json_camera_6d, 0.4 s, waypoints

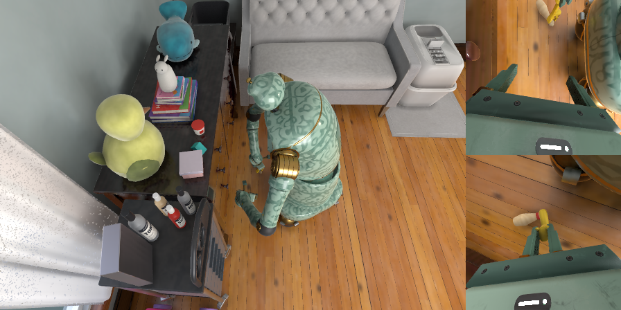R 197 76 1890, 23 27 93, 48 80 -35, 17. L 98 247 1668, 20 -2 98, 96 21 -19, 100. Camera 1833, -6 -53 -84
{"right": {"position": [0.197, 0.076, 1.890], "rotation": [0.846, -0.531, -0.055, 0.481, 0.803, -0.352], "gripper": 0.017}, "left": {"position": [0.098, 0.247, 1.668], "rotation": [0.199, -0.978, -0.057, 0.960, 0.206, -0.189], "gripper": 0.100}}

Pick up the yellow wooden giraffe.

{"right": {"position": [0.189, 0.055, 1.881], "rotation": [0.845, -0.532, -0.058, 0.482, 0.803, -0.352], "gripper": 0.000}, "left": {"position": [0.098, 0.247, 1.668], "rotation": [0.199, -0.978, -0.057, 0.960, 0.206, -0.189], "gripper": 0.100}}
